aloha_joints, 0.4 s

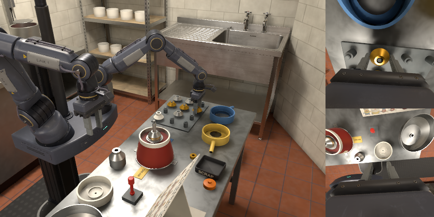R joints 3 6 14 100 -21 78 16, 402 -228 316, 0 0 -100, 1 -100 0, 40. L joints 21 49 -25 70 4 51 -38, 504 514 37, 0 -1 -100, 1 -100 1, 57. Torso joints 494. Base. Camera 977 -809 839, -41 77 -50, 88 47 -1
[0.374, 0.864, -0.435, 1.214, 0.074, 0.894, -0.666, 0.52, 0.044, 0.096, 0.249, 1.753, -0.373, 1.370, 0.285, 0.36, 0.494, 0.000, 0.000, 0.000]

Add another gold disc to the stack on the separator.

[0.183, 0.701, -0.503, 1.381, 0.055, 0.931, -0.574, 0.48, 0.043, 0.096, 0.249, 1.752, -0.373, 1.371, 0.285, 0.36, 0.493, 0.000, 0.000, 0.000]
